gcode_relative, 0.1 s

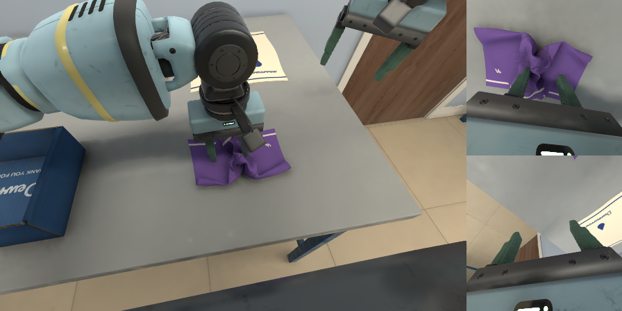R 542 -291 131, 18 0 -98, 50 86 9, 91. L 464 -45 22, -1 -2 -100, -2 100 -2, 50. Base. Head -10 56. Camera 229 -12 364, 55 -10 -83, -17 -98 0

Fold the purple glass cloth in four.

T2 G91 G1 X-0.1 Y0.0 Z3.6 A0.0 B0.0 C0.0 S50.4
